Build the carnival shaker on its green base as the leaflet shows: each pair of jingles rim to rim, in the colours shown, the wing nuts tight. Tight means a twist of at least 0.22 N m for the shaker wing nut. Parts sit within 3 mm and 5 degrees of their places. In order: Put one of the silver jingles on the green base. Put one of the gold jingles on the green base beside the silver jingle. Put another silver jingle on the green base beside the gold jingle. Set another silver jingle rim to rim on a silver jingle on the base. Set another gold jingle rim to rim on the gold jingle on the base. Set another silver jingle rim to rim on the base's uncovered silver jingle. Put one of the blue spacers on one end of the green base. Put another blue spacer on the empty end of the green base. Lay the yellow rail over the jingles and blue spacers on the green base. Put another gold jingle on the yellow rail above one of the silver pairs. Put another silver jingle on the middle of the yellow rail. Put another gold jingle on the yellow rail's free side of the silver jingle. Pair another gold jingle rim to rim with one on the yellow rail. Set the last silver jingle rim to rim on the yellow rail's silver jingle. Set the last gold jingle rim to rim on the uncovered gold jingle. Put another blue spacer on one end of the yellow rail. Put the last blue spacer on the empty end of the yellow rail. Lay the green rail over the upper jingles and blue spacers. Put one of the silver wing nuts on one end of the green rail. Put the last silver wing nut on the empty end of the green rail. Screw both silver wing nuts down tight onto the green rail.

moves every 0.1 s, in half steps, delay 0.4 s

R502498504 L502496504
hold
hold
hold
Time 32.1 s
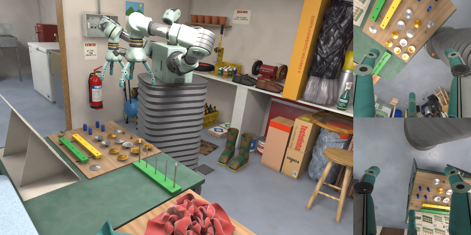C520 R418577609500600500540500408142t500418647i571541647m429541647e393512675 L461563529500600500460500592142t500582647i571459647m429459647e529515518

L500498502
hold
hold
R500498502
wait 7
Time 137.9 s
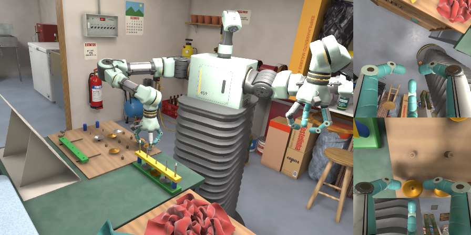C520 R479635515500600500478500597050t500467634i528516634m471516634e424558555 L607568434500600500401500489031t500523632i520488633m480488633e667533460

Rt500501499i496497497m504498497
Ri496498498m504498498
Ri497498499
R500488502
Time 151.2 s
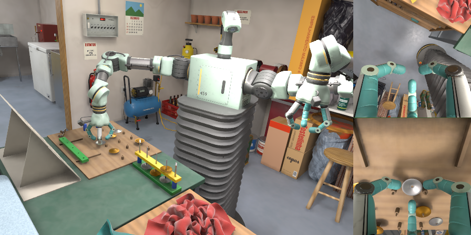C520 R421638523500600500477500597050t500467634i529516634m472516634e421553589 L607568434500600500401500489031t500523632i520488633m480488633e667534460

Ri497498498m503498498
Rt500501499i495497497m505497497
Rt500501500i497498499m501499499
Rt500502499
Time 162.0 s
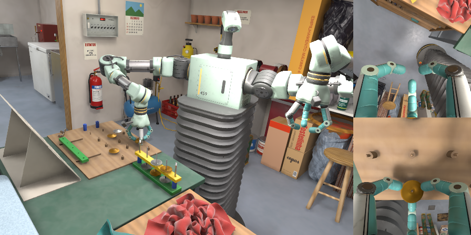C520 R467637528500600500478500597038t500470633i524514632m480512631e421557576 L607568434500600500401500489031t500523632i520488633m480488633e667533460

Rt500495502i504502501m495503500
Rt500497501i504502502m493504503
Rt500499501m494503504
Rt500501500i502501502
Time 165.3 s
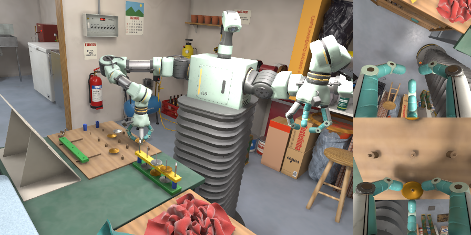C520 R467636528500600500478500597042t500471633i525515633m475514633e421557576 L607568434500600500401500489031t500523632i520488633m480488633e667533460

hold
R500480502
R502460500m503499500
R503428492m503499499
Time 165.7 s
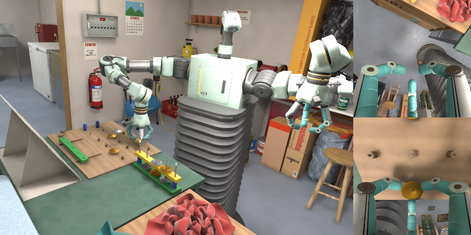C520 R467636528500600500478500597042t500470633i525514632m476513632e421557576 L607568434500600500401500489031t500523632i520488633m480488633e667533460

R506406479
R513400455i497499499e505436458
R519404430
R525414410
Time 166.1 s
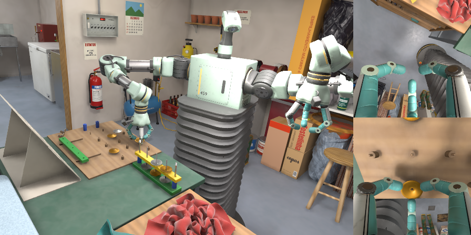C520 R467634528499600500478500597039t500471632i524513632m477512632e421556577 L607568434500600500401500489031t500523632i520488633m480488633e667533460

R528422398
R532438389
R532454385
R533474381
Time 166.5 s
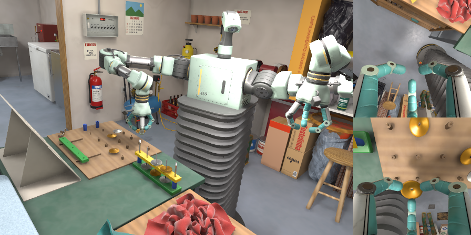C520 R469619522499600499478501597039t500471633i524512632m477512632e421546571 L607568435500600500401500489031t500523632i520488633m480488633e667534460

R533488379
R533498381
R530502391
R523502412
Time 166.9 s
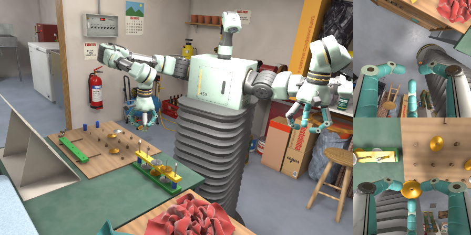C520 R474608503499600500478500597039t500471633i524512632m477512632e426539554 L607568434500600500401500489031t500523632i520488633m480488633e667534460

R517500439
R509500465498498500500
hold
hold
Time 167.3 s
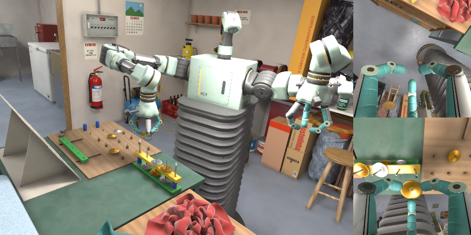C520 R479607483500600500478500597039t500471633i524512632m477512632e434538536 L607568434500600500401500489031t500523632i520488633m480488633e667534460

hold
hold
hold
hold
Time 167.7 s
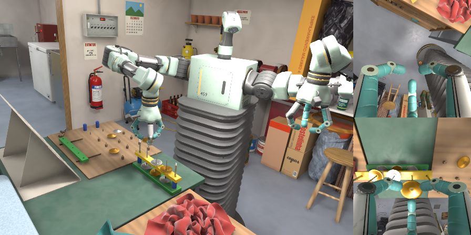C520 R482607474500600500477500597039t500471633i524512632m477512632e438538529 L607568434500600500401500489031t500523632i520488633m480488633e667534460

R498508506
R497520508
R497530508
R498532504
R500530502
R500530502
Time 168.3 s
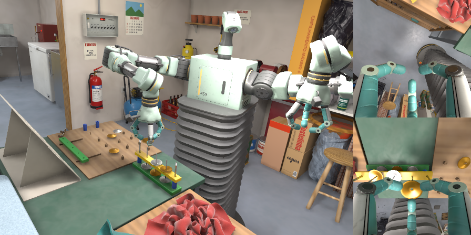C520 R482608474500600500477500597039t500471633i524512632m477512632e438539529 L607568434500600500401500489031t500523632i520488633m480488633e667534460

R500540502
R500550504
R500552504
R500544504i497500499m502499499
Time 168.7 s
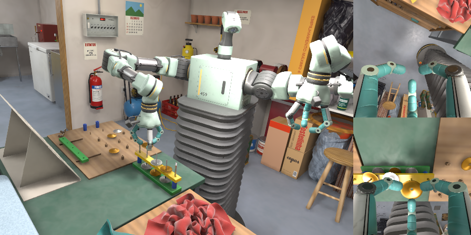C520 R481614475500600500477500597039t500471633i524512632m477512632e438542529 L607568434500600500401500489031t500523632i520488633m480488633e667534460

R498526502i499500500m501500500
R500512502t500499500i501500500m499500500
Rt500497500i502501500m498501500
R500500504t500496501i503502500m497502500
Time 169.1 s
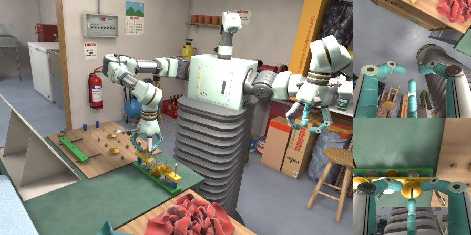C520 R482621475500600500477500597039t500471633i524512632m477512632e438547528 L607568434500600500401500489031t500523632i520488633m480488633e667534460

Rt500496502i505503503m495503503
Ri504503503m496503503
Rm497503502
Rt500500501m498502501
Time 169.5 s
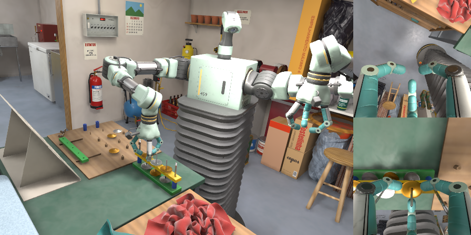C520 R482625475500600500477500597042t500469633i525513632m476513632e438550528 L607568434500600500401500489031t500523632i520488633m480488633e667534460

R500488502
R500470502i501501500
R500442502
R498414502
R494400506t500501499i499500500m501500500
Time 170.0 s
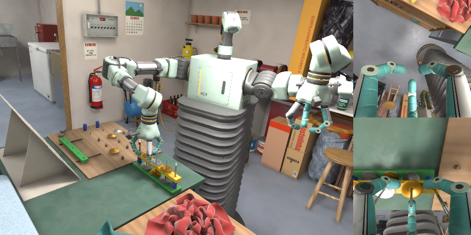C520 R482625475500600500477500597051t500466635i529516635m471516635e438550528 L607568434500600500401500489031t500523632i520488633m480488633e667534460

R485402513t500504498i496498499m504498499
R466424529t500503498i497498498m503498498
R439454547t500501500i499499500m501499500
R416484562t500502500i497498499m503498499
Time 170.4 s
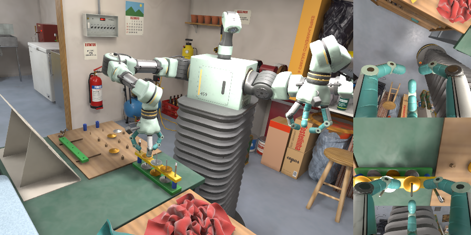C520 R482617475500600500477500597052t500466635i530517635m471517635e438545528 L607568434500600500401500489031t500523632i520488633m480488633e667534460

R403502575t500501499i499499499m501499499
R398514578t500499500i500500499m500500499
R400528578502502498500t500503498i495498497m504498497
R407548573t500499500i499499499m501500499
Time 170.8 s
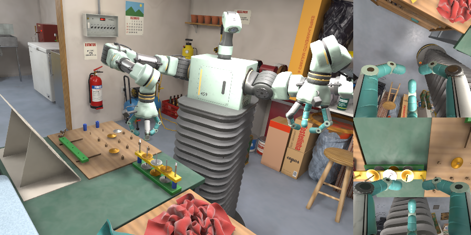C520 R477604478499600499477501597046t500469633i527515634m473515634e435536535 L607568434500600500401500489031t500523632i520488633m480488633e667534460

R417568564t500501499i496498498m504498498
R428584556i502501501m498501501
R437590549
R449582540
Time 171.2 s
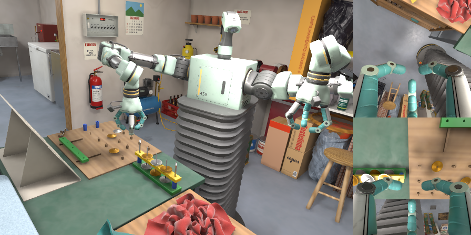C520 R460606490500600499477501597043t500470633i525514632m475514632e427537552 L607568434500600500401500489031t500523632i520488633m480488633e667534460

R462564531
R475542520
R489520511
hold
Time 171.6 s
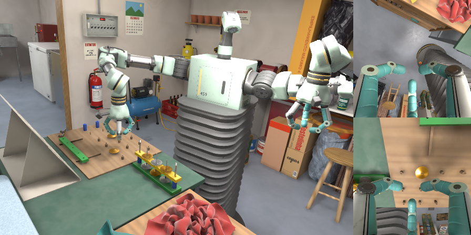C520 R447619500501600500478500597041t500471632i524514632m476514632e422545564 L607568434500600500401500489031t500523632i520488633m480488633e667534460

hold
hold
R500518502
R500538502498500502500
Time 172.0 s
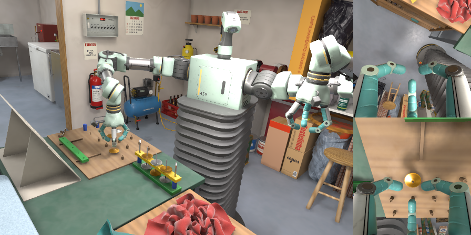C520 R442628504501600500478500597042t500471632i525514632m475515632e421550569 L607568434500600500401500489031t500523632i520488633m480488633e667534460

R500550504
R500546504
R500538502
R502530502t500504500i497498500m503498500e501510490
R502520502t500503500i498499499m503499499
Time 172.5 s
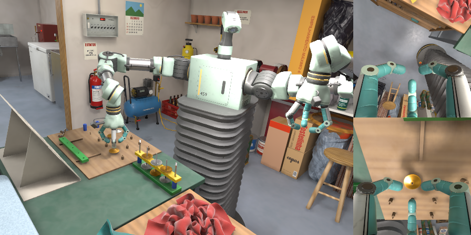C520 R442629504501600500478500597042t500471632i525514632m475515632e421551568 L607568434500600500401500489031t500523632i520488633m480488633e667534460

Ri498499500m502499500
Ri498498499m502499499
Rt500503499i495497498m505497498
hold
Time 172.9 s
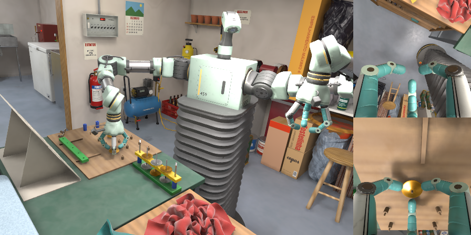C520 R442638504500600500478500597041t500472632i525514632m475514632e422555567 L607568434500600500401500489031t500523632i520488633m480488633e667534460

Ri495497499
R500506504
hold
R500496504
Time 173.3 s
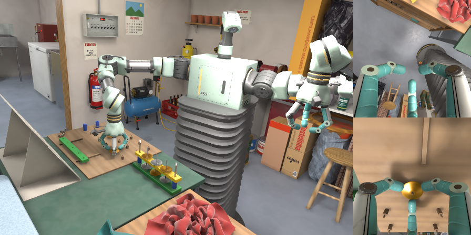C520 R442638504499600499478501597040t500473632i524514632m476514632e422555567 L607568434500600500401500489031t500523632i520488633m480488633e667534460

R500476504
R502446500
R508408495
R521386486
R536378473
R553386458
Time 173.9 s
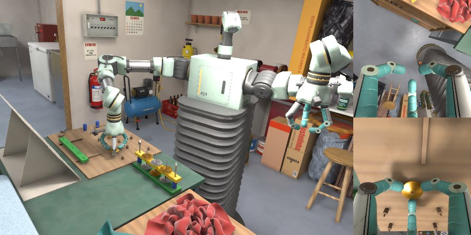C520 R442637504500600500478500597039t500473632i524514633m476513632e422555567 L607568434500600500401500489031t500523632i520488633m480488633e667534460

R568400443
R581422432
R592448423
R602470418
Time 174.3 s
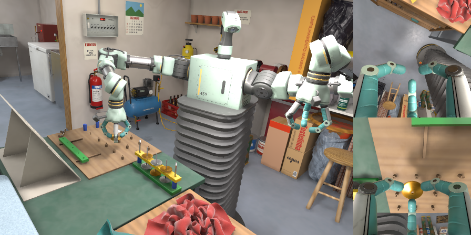C520 R446619501500600499478501597039t500473632i524514633m476513632e422546567 L607568435500600500401500489031t500523632i520488633m480488633e667534460

R606488414
R606496414
R606500414
R604502414
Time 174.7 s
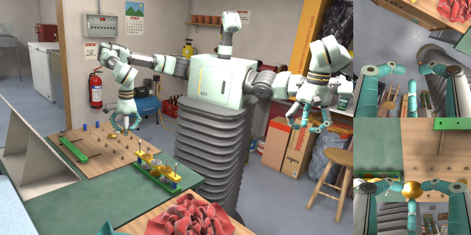C520 R459607489500600500478500597039t500473632i524514633m476513632e426538553 L607568434500600500401500489031t500523632i520488633m480488633e667534460

R604502414
R602502416m503499499
R598502420
R585500429
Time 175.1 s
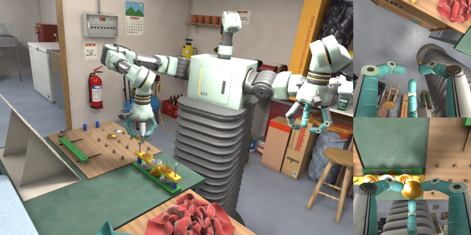C520 R477606474499600500478500597039t500473632i524514633m476513632e435538533 L607568434500600500401500489031t500523632i520488633m480488633e667534460

R566498447
R544498467
hold
hold
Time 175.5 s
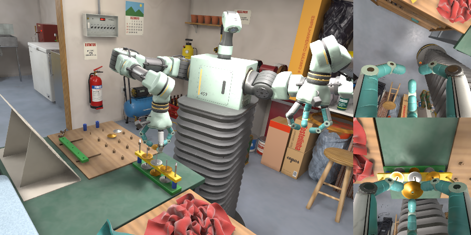C520 R494607459500600500478500597039t500473632i524514633m476514632e449539516 L607568434500600500401500489031t500523632i520488633m480488633e667534460

R500498502
hold
hold
R500508502
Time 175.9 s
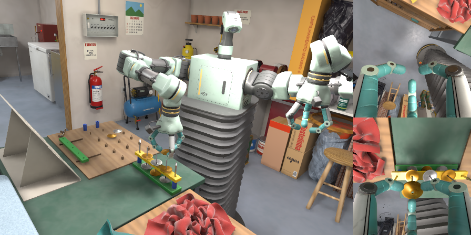C520 R502607453500600500478500597039t500473632i524514633m476514632e458539508 L607568434500600500401500489031t500523632i520488633m480488633e667534460

R500518502
R498528502
R498530502
R498530502
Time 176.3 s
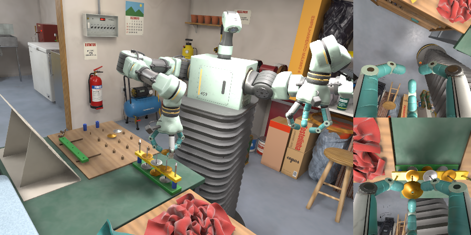C520 R502607453500600500478500597039t500473632i524514633m476514632e458540508 L607568434500600500401500489031t500523632i520488633m480488633e667534460

R500528502t500503498i496496497
R500526504
R500524504
R500528504
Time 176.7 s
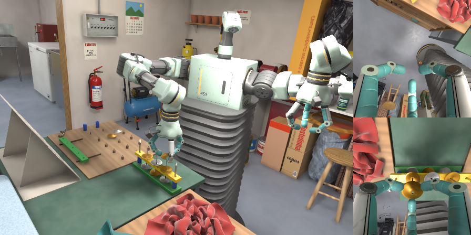C520 R501612453500600500478500597039t500473632i524514633m476514632e458542508 L607568434500600500401500489031t500523632i520488633m480488633e667534460

R500536502
R500538504
R500532502i496498499m502499500
R498518502t500501500i499499500m501500500
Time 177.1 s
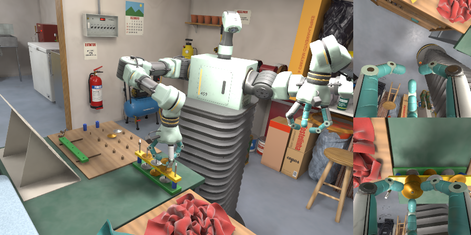C520 R502617453500600500478500597039t500473632i524514632m477514632e458545507 L607568434500600500401500489031t500523632i520488633m480488633e667534460

R498510502t500499500i501500500m499500500
Rt500497500i502501500m498501500
Rt500496500i503502500m497502500
Rt500496501i504502501m496502501
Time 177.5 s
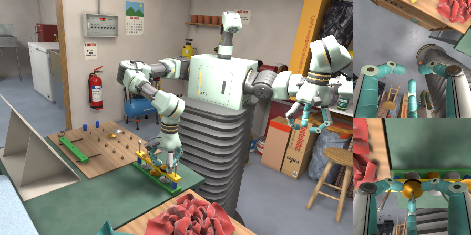C520 R502623453500600500478500597039t500473632i524514632m476514632e458550507 L607568434500600500401500489031t500523632i520488633m480488633e667534460

Rt500497502i503502501m497502501
R500496504
Rt500499501m499501501
R500486504
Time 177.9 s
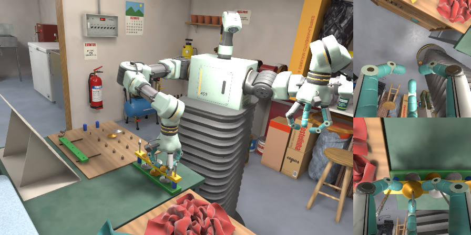C520 R501624453500600500478500597043t500470632i526514633m475515633e458551507 L607568434500600500401500489031t500523632i520488633m480488633e667534460

R500466504
R500434502
R498402504
R493392515
R480404534500498500500
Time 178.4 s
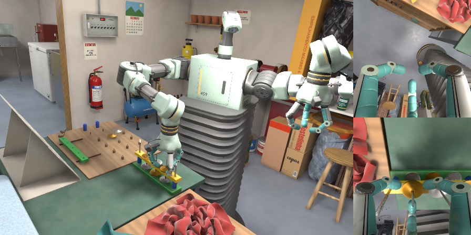C520 R502624453500600500478500597049t500467634i529516634m472517634e458550507 L607568434500600500401500489031t500523632i520488633m480488633e667534460

R463436563
R444468588
R430492612
R425502622502498500500
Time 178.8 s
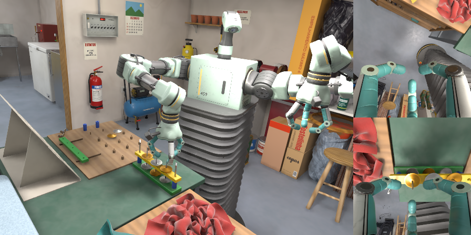C520 R501613453500600500478500597050t500467634i529516634m472517634e458541508 L607568434500600500401500489031t500523632i520488633m480488633e667534460

R423506626
R425506624
R425506624502498500500
R423506624
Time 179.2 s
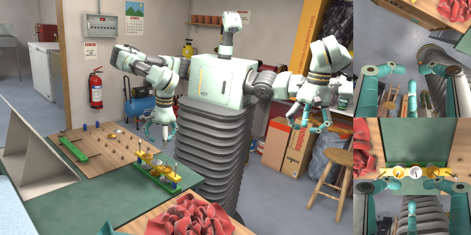C520 R494603465500600499477501597050t500467634i529516634m472517634e447536519 L607568434500600500401500489031t500523632i520488633m480488633e667534460

R423510624
R423516624500498500500
R425524622
R427532622502498500500
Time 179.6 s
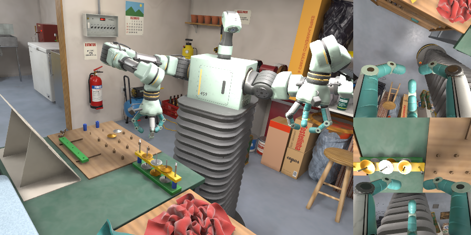C520 R481604486500600499476500597050t500467634i529516634m472517634e433536537 L607568434500600500401500489031t500523632i520488633m480488633e667534460

R427538620502498500500
R427542620
R427544620500498500500
R429544620
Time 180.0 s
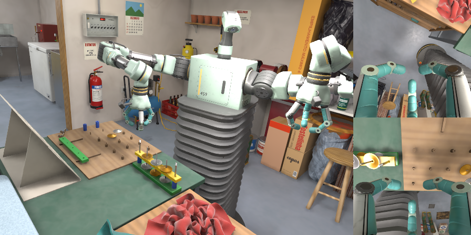C520 R468607506500600499475501597050t500467634i529516634m472517634e424538561 L607568434500600500401500489031t500523632i520488633m480488633e667534460

R429544618500498500500
R429544618
R430542616502498500500
R432542613
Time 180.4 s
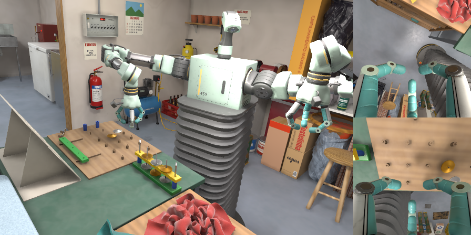C520 R455614526500600500474500597050t500467634i529516634m472517634e421544587 L607568434500600500401500489031t500523632i520488633m480488633e667534460

R441536599
R454528578500498502500
R470516550
R484508525
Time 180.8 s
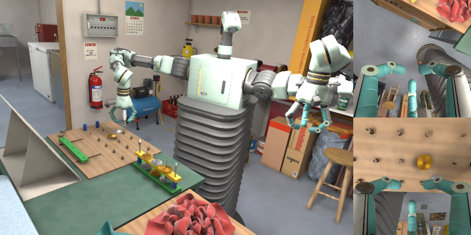C520 R443622546501600499473501596050t500467634i529516634m472517634e427552614 L607568434500600500401500489031t500523632i520488633m480488633e667534460

R495502510
hold
hold
hold
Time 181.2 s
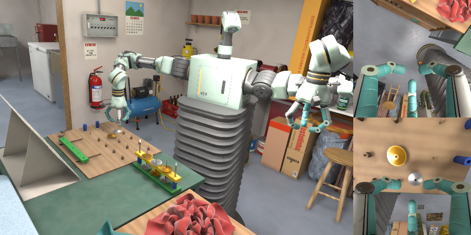C520 R434627560500600500472501596050t500467634i529516634m472517634e435557630 L607568435500600500401500489031t500523632i520488633m480488633e667534460

R502514502
R500534500
R500550500
R500556500
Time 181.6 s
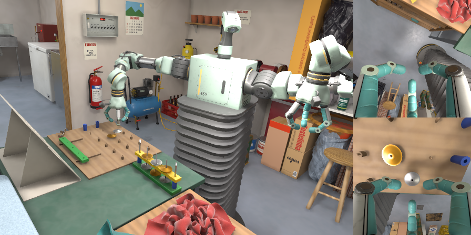C520 R433628561500600500472500596050t500467634i529516634m472517634e435557631 L607568434500600500401500489031t500523632i520488633m480488633e667534460

R500550502
R502540502t500504499i496498499m503498499
R502524502500500500500t500505499m504497499
Rt500504499i496498499
